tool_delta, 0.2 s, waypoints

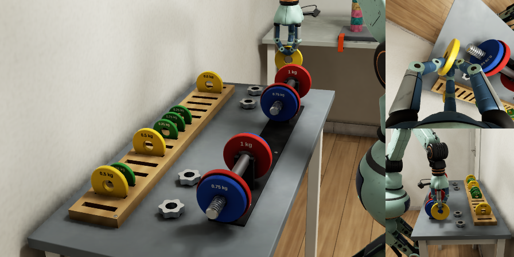R 277 492 1616, -1 100 -1, -37 -1 -93, 4, tips 0 -18 146, 6 4 146, -4 4 145. Base. Camera 635, -3 42 91, 100 6 0

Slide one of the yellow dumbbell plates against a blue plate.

R508500499501501500528t500529482i468482469m531480469 B500500500
